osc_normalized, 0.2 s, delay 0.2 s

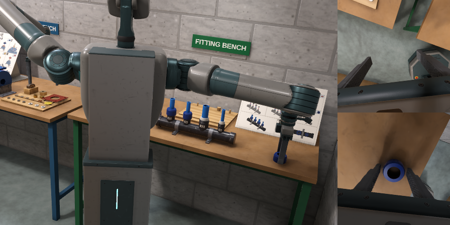R 137 -714 19, 1 0 -100, -95 30 -1, 74. L 569 447 179, 0 0 -100, 0 -100 0, 128. Base. Camera -1213 -61 717, 93 -9 -35, -6 -99 8

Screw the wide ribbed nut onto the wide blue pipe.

[0.000, 0.000, -0.002, 0.000, 0.000, 0.000, 0.47, 0.000, 0.000, 0.000, 0.000, 0.000, 0.000, -1.00, 0.000, 0.000, 0.000]
